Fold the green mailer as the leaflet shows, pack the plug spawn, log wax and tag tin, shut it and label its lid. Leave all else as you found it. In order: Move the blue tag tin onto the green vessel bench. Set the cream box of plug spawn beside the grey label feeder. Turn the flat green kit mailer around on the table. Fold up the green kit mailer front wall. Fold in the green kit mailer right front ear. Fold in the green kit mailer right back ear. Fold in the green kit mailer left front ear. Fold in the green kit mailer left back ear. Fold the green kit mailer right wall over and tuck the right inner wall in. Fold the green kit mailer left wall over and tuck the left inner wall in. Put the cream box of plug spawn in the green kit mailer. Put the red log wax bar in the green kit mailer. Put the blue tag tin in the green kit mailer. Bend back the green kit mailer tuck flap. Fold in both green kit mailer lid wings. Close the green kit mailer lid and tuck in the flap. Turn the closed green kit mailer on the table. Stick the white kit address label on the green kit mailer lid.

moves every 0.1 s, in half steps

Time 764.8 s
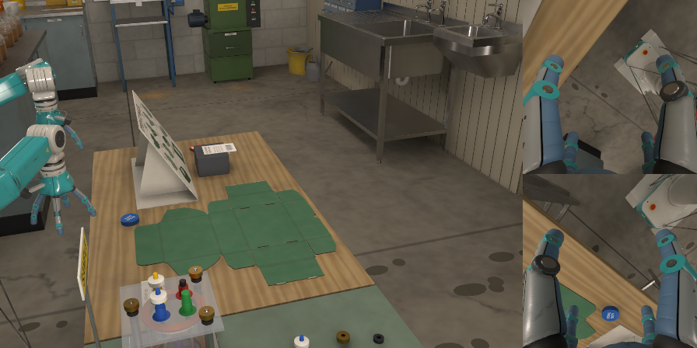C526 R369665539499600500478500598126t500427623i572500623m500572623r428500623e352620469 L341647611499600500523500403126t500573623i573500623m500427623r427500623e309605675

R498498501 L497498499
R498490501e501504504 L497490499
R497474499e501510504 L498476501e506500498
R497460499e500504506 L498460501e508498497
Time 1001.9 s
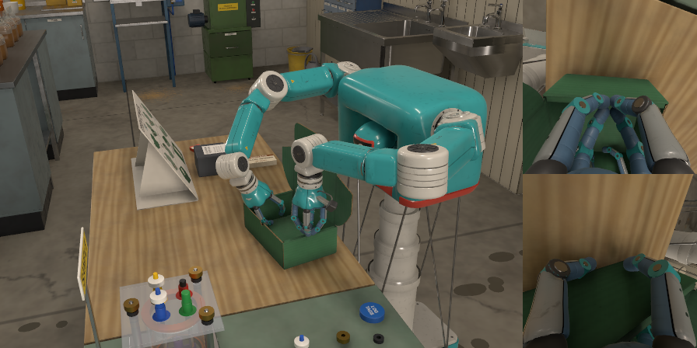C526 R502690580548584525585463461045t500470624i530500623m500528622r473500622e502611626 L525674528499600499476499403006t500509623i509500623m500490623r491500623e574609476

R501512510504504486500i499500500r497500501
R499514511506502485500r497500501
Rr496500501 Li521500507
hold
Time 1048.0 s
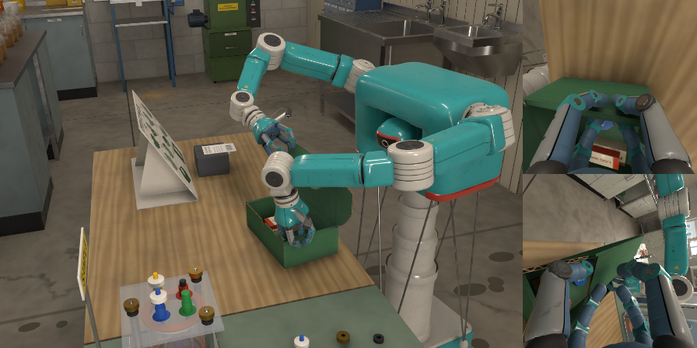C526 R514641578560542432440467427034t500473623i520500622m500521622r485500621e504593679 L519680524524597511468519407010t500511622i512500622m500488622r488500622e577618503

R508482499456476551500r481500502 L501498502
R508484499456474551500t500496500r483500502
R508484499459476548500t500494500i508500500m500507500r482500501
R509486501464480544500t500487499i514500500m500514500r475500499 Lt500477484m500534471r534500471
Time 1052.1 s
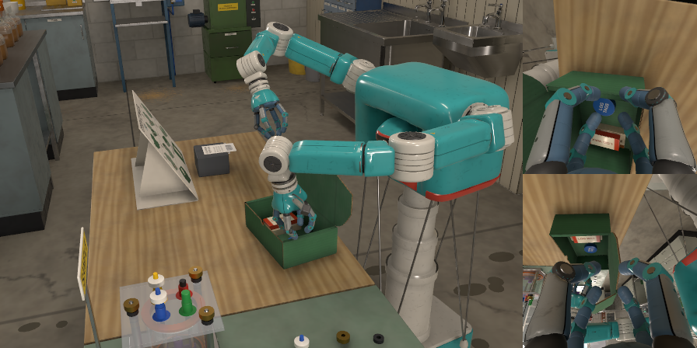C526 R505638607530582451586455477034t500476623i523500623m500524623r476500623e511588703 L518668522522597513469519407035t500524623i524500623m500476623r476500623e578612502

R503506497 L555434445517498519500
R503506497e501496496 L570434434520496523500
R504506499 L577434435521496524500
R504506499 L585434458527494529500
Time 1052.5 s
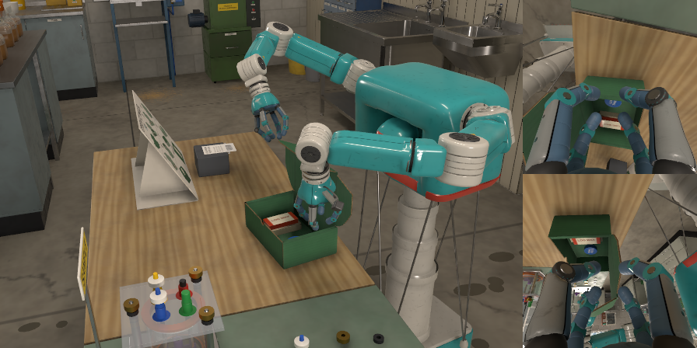C526 R506640606530582451586455477034t500476623i523500623m500524623r476500623e511587702 L531654509505596527468527409035t500524623i524500623m500476623r476500623e599607484

R504506499 L591436488534494531500
R504506499 L586448529540494531500
R502508499 L574464561539494527500
L544480548525496517500
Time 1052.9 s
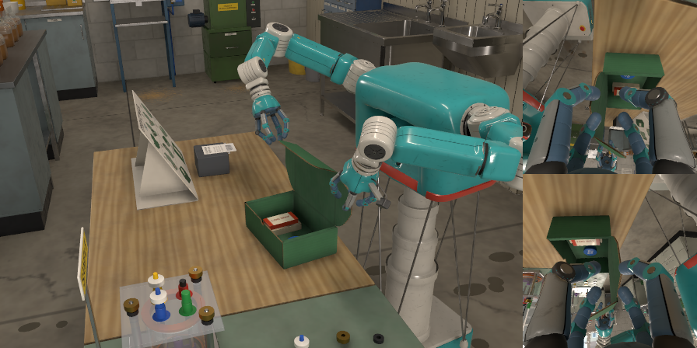C526 R506642606530582451586455477034t500476623i523500623m500524623r476500623e511588702 L548643514483584551464543417035t500524623i524500623m500476623r476500623e628607474

R503500501 L515492520
L501498504502500499500
hold
R503498503t500501500m500499500r501500500 L503500501500500500500t500499500m500501500r501500500
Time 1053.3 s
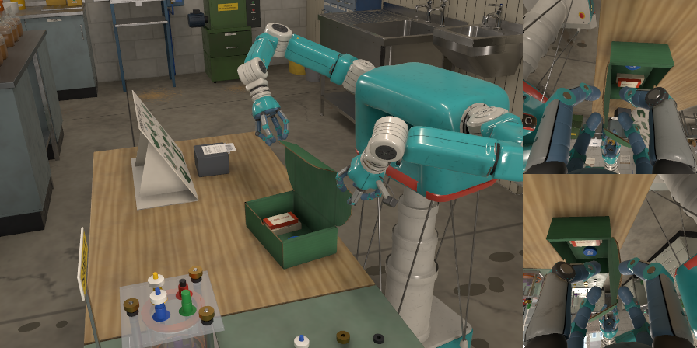C526 R506642606530582451586455477034t500476623i523500623m500524623r476500623e511588702 L550642517480582554464545418035t500524623i524500623m500476623r476500623e631607474

R515502506498500505500 L510508509498500505500t500496499i495500499m500506498r506500498
R526512508494500508500 L512522517495498510500t500499500i499500500m500501500r501500500
R528526497496500508500 L505536526496498508500
R524542479t500504500i496500500m500496500r505500500 L494546532t500497501i497500501m500502501r503500501
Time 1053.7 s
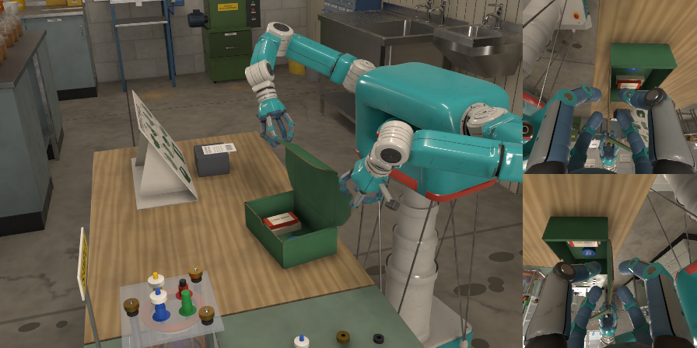C526 R510645606526582449588458478033t500477623i523500623m500523623r477500623e511588704 L551647520476582552463542417031t500523623i523500623m500478623r479500623e634608473

R517548469t500505500i495500500m500495500r506500500 L486542528t500495500m500504500r505500500
R514542474t500505500i495500500 L488530521i495500500m500505500
R513520487t500505500i495500500m500495500r506500500 L496514512t500494500i494500500m500505500r506500500
R507504496t500505500i495500500m500495500r506500500 Lt500495500i494500500m500505500r505500500
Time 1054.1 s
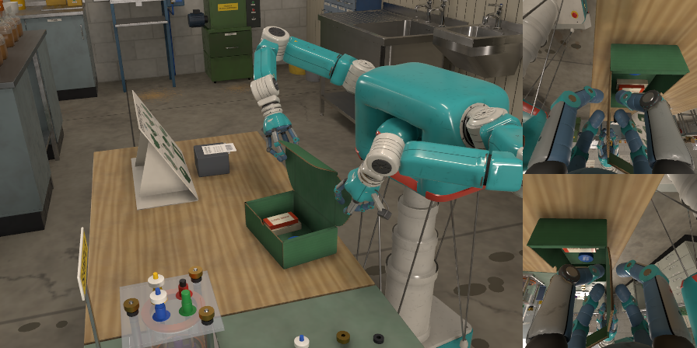C526 R513654601526582449588459478022t500483623i519500623m500518623r482500624e508590698 L549654525476582552463542417022t500517623i518500623m500482623r483500623e630611473

Rt500505500i495500500m500495500r506500500 L503498501t500495500i495500500m500505500r505500500
Rt500505500i494500500m500495500r506500500 Lt500495500i494500500m500505500r506500500
Rt500505500i494500500m500495500r506500500 Lt500495500i494500500m500505500r506500500
Rt500505500i494500500m500495500r506500500 Lt500495500i494500500m500505500r506500500
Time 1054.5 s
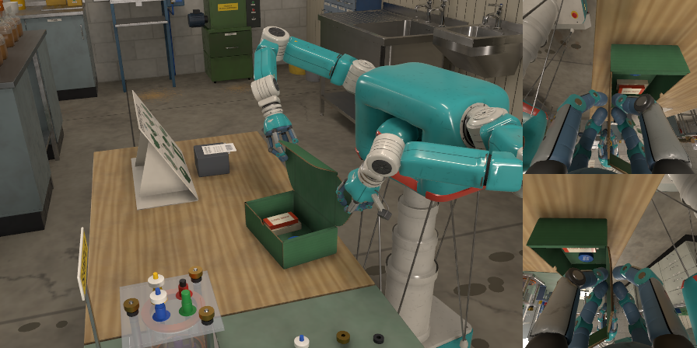C526 R513654601526582449588459478011t500489623i513500624m500513623r489500624e508590698 L549655525476582552463542417011t500511623i512500624m500487623r489500624e630611473

Rt500505500i494500500m500495500r507500500 Lt500495500i494500500m500505500r506500500
R500498500500498500500t500505500i498500499m500495500r502500499 L500496500498502501500t500499499i497500499m500506499r502500499
R495498498500486500500t500505497i491500495m500493496r509500495 L493496498498516501500t500494496i490500494m500509495r510500494
R489498493501474502500t500515490i477500484m500479485r524500483 L484498497498532501500t500484489i476500482m500523484r524500482
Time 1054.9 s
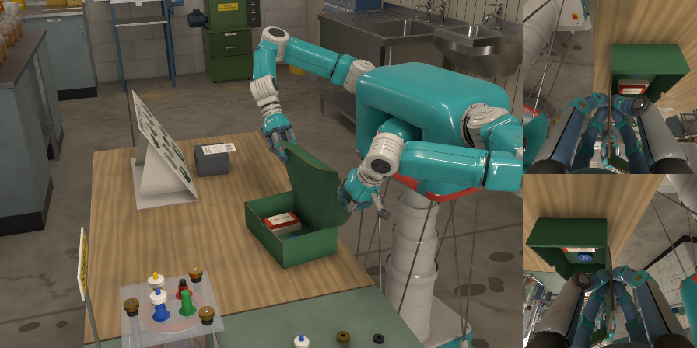C526 R513654601528582450589459482005t500492624i511500624m500510624r491500624e508591697 L549654525478582553459541419006t500509623i510500624m500490624r491500624e628612473

R478498484501458504500t500523481i466500471m500468472r535500470 L475498494497546499500t500475482i466500470m500532472r534500470
R474498479503442503500t500525480i464500468m500467470r537500466 L470496493496558499500t500475481i465500468m500533470r535500467
R474498473503432503500i465500469 L465496497496568499500i466500469m500532471
R476496468502428506500t500523482r536500467 L465498502494572500500t500477482r535500468
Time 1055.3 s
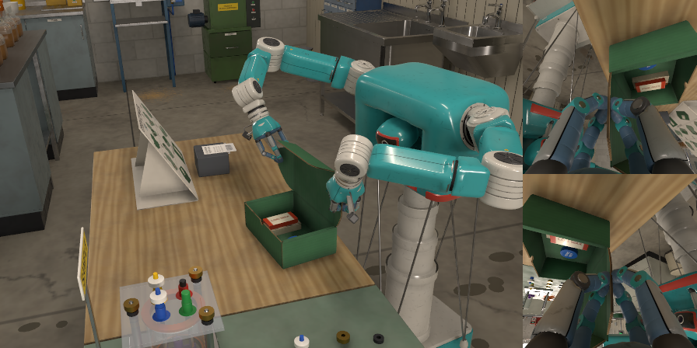C526 R508654597544583467590460518000t500494622i508500622m500508622r493500623e503598684 L543655523502583555430540441000t500506622i508500622m500492622r493500623e612616477

R481498464502426506500i466500470 L465496510494572502500
R488498464502424506500 L467496514495574504500
R493498462500426506500 L469496519495574504500e412488558
R498500463498426507500 L470498523495572504500e418470562
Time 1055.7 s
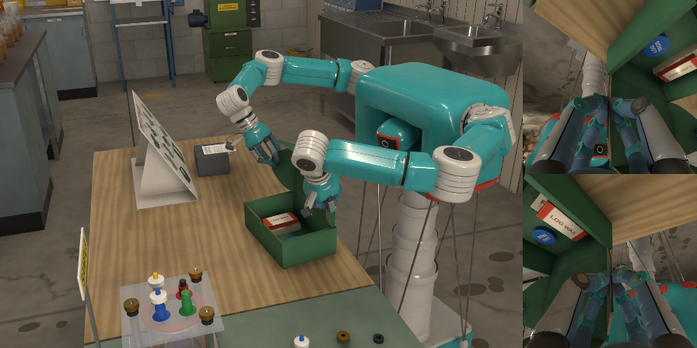C526 R504654589552585494568462562000t500494622i508500622m500508622r493500623e503603660 L536655525528585544408538486000t500506622i508500622m500492622r493500623e591615488

R504502463499424509500 L474498528496572506500e430454562
R510502463499424509500 L476498529496574506500e441450567
R515504465498424507500 L481498532496574506500e449452566
R516504473498432505500t500518487i472500479m500474480r529500477 L485498531498566505500t500482487i473500478m500526480r528500477e459464559
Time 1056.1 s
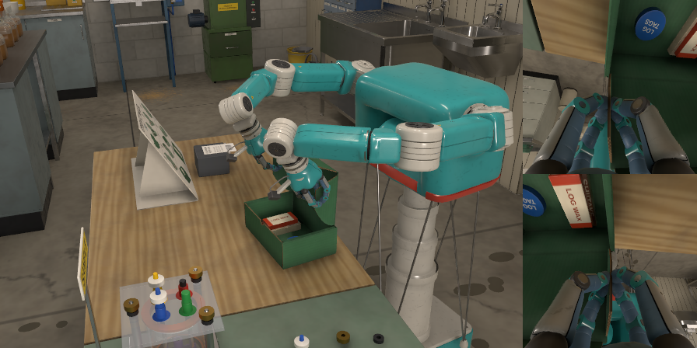C526 R506654582545587520526465590000t500494622i508500623m500507622r493500623e511605638 L531654531544587522413535535000t500506622i508500622m500493622r493500623e578605503

R509504490499470503500t500507496i489500494m500490495r511500494 L496500514501528502500t500494496i489500494m500510494r511500494e488476525
R499504511501512502500t500499500i501500500m500501500r499500500 L507500496500486500500t500501500i501500500m500499500r499500500e513492487
R495504521500532500500t500498500i502500500m500502500r498500500 L512498485500466500500t500502500i502500500m500498500r498500500
R496502520500536500500t500497500i503500500m500503500r497500500 L513498487502464499500t500503500i503500500m500497500r497500500
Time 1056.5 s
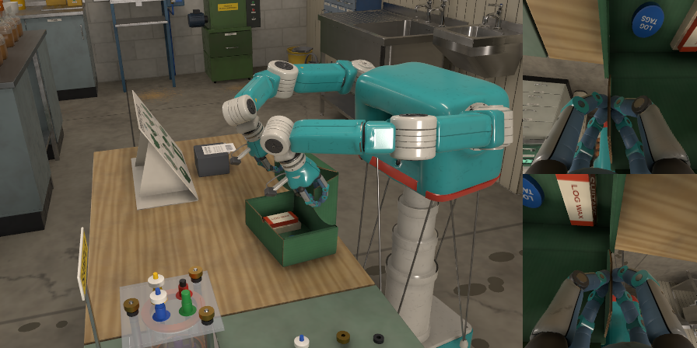C526 R506654582545587521524465591004t500492623i511500623m500509622r491500624e511605637 L531655531544587522414535536005t500509623i510500623m500491623r491500623e578602503

R498500520502536499500t500496500i504500500m500504500r496500500 L515498488502464499500t500504500i503500500m500496500r496500500
R498500520502538499500t500487500i512500500m500513500r487500499 L513496487502464499500t500512500i511500500m500488500r487500500
R498498520500538500500i513500499m500514500r486500499 L513496487502464499500i513500499m500486500r486500499
R496496520499538498500i512500499m500509501r490500500 L513498487502464499500i512500499m500491500r491500500
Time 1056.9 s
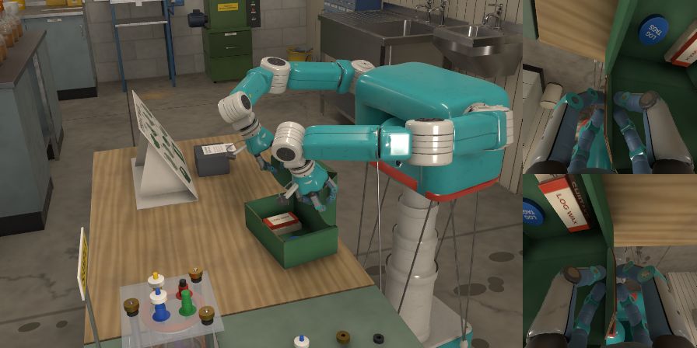C526 R506655585549586511544464582018t500484623i517500623m500516622r485500623e506604648 L533655529539586533408536515018t500516622i516500623m500485622r485500623e584603496

R496496518501536497500t500497500i508500499m500503501r496500500 L514498487501464497500t500503501i509500500m500497501
R496498518501536497500t500495501i506500501m500504501r496500501 L514496485501464497500t500505501i510500500m500496501r495500501
R496496518501536497500i503500501e489490548 L512494485501466497500t500505501i504500501m500496501
R494490519501532497500i500500501m500504500r496500500e493484542 L512490485502468499500i500500501
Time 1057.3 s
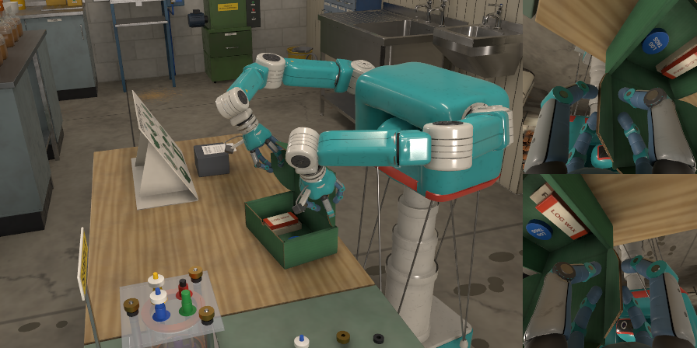C526 R505654589552585496567462565034t500476623i528500623m500524623r476500623e503603659 L535654526529585543408537487034t500524623i529500623m500476623r476500623e591602490

R487474517500524500500t500498500r498500500e497482535 L505476479500474500500t500502500
R480458515500518500500 L501460472500482500500
R475450515500514500500i499500500 L497450472500486500500
R477454514500512500500 L498452475502488499500
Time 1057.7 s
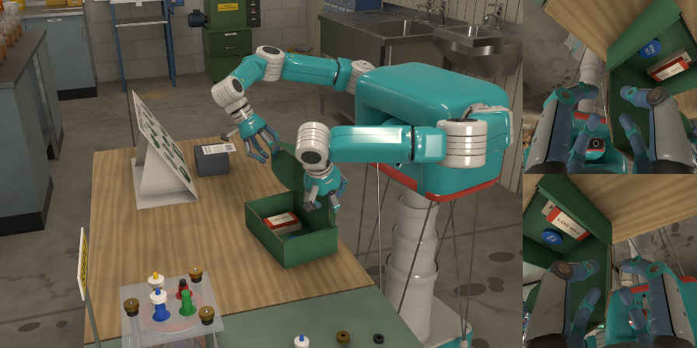C526 R501649592551585489575462554038t500474623i527500623m500526623r474500623e503599665 L536649521522585547411538474038t500526623i527500624m500474623r474500623e596599488

R486470509 L500470483
hold
hold
L501498502
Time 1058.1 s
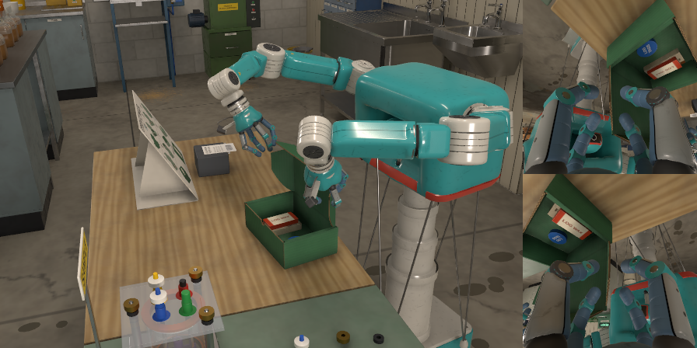C526 R498644593551585487577462551039t500474623i526500623m500526623r474500623e503597666 L535644518520585549412538471038t500526623i526500624m500474623r474500623e597598487

hold
hold
R503498501
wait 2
R503478516479496518500t500496500i504500500m500504500r496500500 L513478494497504528500t500504500i503500500m500496500r496500500
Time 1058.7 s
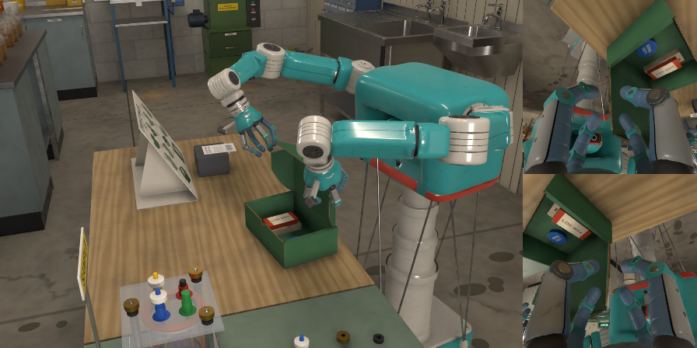C526 R498644593551585487577462551039t500474623i526500623m500526623r474500623e503597666 L535644518520585549412538471038t500526623i526500624m500474623r474500623e596598488

R505458528457492536500t500487500i512500500m500512500r487500500 L525458487495510554500t500512500i511500500m500488500r488500500e596470459
R513446538449490543500t500480500i520500500m500520500r479500500 L538446487495510565500t500520500i520500500m500480500r480500500
R516452535451492542500t500475500i526500500m500526500r474500500 L537452491495506565500t500525500i526500500m500474500r475500500
R528468531459510540500t500481500m500521500r479500500 L541468503492490558500t500520499i521500499m500479499r479500499
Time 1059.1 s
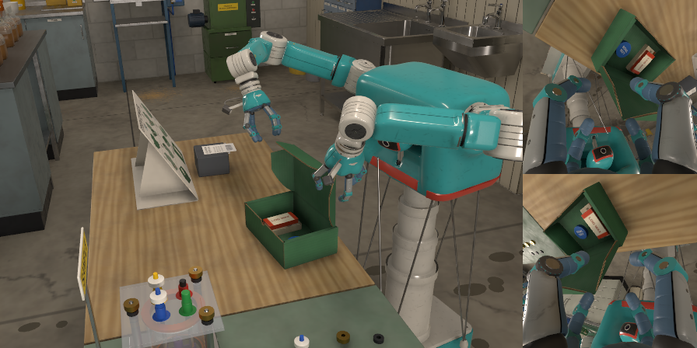C526 R499636599530588463579499562066t500460624i539500624m500539623r461500624e506592690 L540636516489588546403501475065t500540624i538500624m500462624r461500624e620593479

R549480525469528534500 L550482523492472545500t500512499
R572496518485542518500e538458561 L555498544495458523500i506500499m500494499
R579514509499552503500e529452517 L551514556499448504500
R573526502504556494500e519454487 L543524557500444494500r499500500
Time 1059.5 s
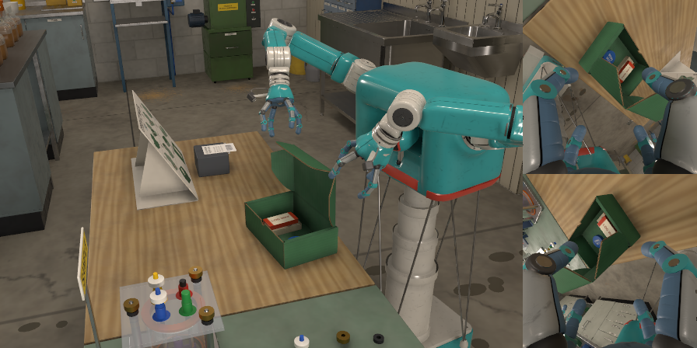C526 R512634603498584446590525535097t500445624i555500623m500555623r444500624e514584704 L550634523455584532417475450097t500556623i555500623m500445623r445500623e640591477

R570526501506558494500 L543524557501442491500
R560518503505548496500 L537518546500452494500
R532508502501526497500 L520510523501476497500
L504502507501492497500
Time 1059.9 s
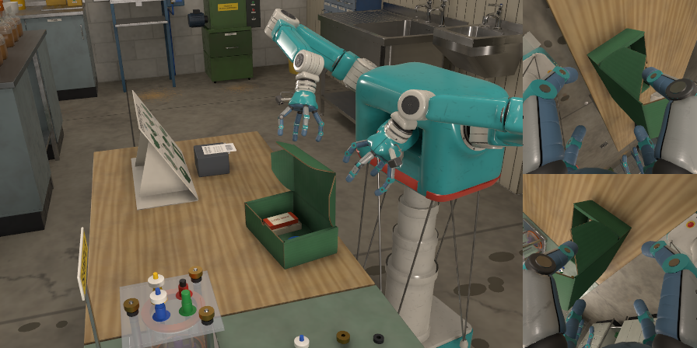C526 R523638603483585451597523505098t500445624i555500623m500556623r444500624e515577698 L557638531451585517436477427098t500556623i555500623m500445623r444500623e640588478

hold
hold
R498516488502500499500 L491516503
R493534473 L477536506500502500500
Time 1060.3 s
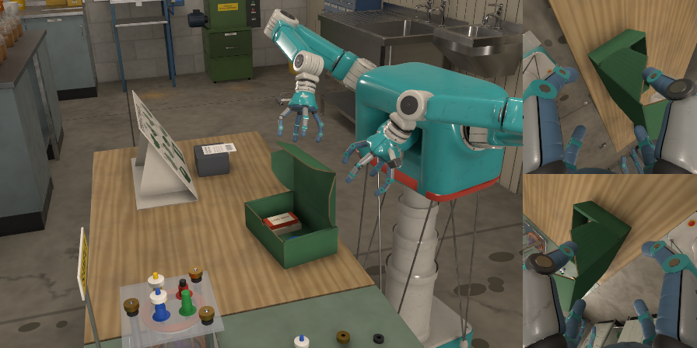C526 R522640602483586451597522505098t500445624i555500623m500556623r444500624e514577697 L556640532451586516436478426098t500556623i555500623m500445623r444500623e638588478

R488544466 L468544507
R490540470t500505500i496500500m500496500r503500500 L470540506500502500500t500495500i496500500m500505500r505500500
R490530476498500501500r504500500 L475530507501504502500t500494501i493500501m500508501r508500501
R489520481497498499500i496500500m500496500 L478520503503504501500t500483500i476500499m500524499r524500499
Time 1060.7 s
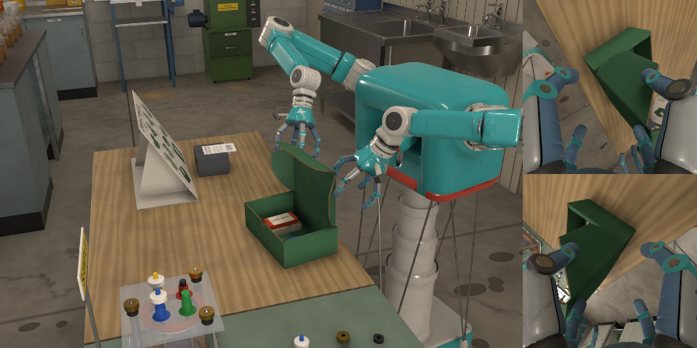C526 R519649595483586451597522505092t500448624i553500623m500553623r446500623e510581688 L550649533452586518435479427091t500552623i553500623m500448623r448500623e630592477

R488510483496496499500t500501500i496500500m500496500r503500500 L478508499503506503500t500498500i495500500m500505500r506500500e487502500
R487500486496490499500t500510499i483500499m500483499r516500499 L482500496503510503500t500489499i482500498m500518498r518500498
R485498488491480499500t500501500i497500500m500497500r503500500 L484498495504520507500t500505500i508500500m500492500r492500500
R483500489485468501500t500501500i497500500m500497500r504500500e496520525 L482500496508532512500t500503500i504500500m500496500r495500500
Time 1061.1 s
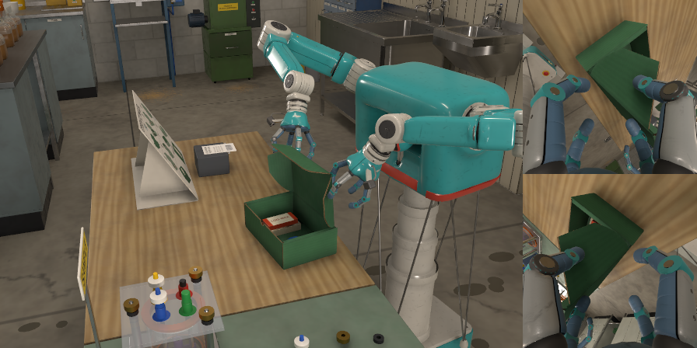C526 R517651592489584447597521512076t500454623i543500623m500543623r456500623e508585688 L545651533451584525429479433067t500543623i538500623m500462623r462500623e628593477

R482500489484458501500t500499500 L479502495511542513500t500502500i506500500r493500500
R483498487483454500500t500501500i497500500m500497500r504500500 L479500495511548513500t500496500i499500500m500501500r501500500
R487498486483454500500t500503500 L480500498510548511500t500492500i488500499m500512499r512500499
R487498486485454499500t500505500 L482498502510546509500t500483497i474500494m500526494r526500494
